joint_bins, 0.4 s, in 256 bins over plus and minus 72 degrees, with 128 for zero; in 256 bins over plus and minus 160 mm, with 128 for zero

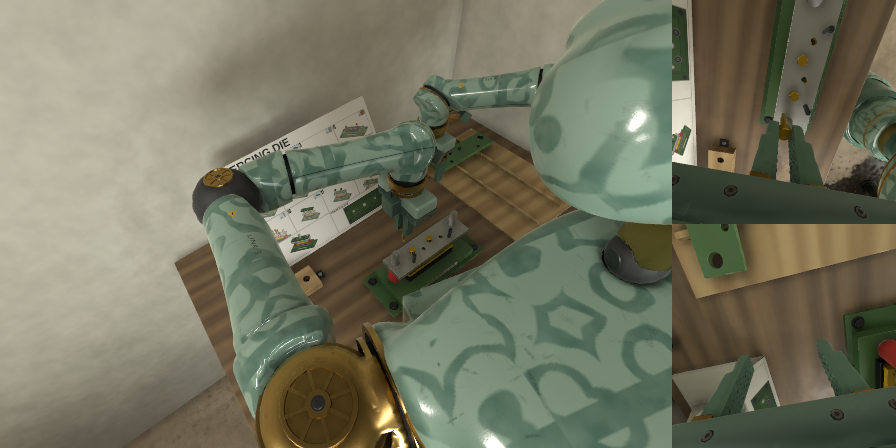R joints 88 22 -103 66 -115 88 -86, 564 -160 115, 0 0 -100, -97 -26 0, 68. L joints 92 14 -95 107 118 -103 48, 373 3 189, 0 1 -100, -97 -22 0, 12. Torso joints 390. Base. Camera -12 215 779, 60 -12 -79, -33 -94 -12

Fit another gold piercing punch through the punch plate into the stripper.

128 128 128 128 128 128 128 157 121 115 127 117 122 129 133 0 128 128 128 128
